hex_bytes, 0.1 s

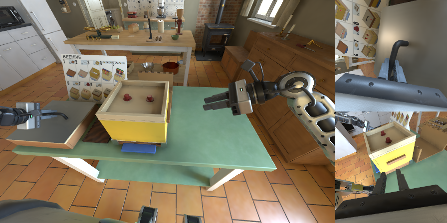R 143 267 297, -79 55 28, 32 -1 95, 28. L -588 420 391, 6 67 74, -5 74 -67, 14. Base. Head 9 46. Camera 513, 0 72 69, 100 0 0

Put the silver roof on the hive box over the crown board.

800800800800800800BF27FF7F57FC800800800FFF800800800800800
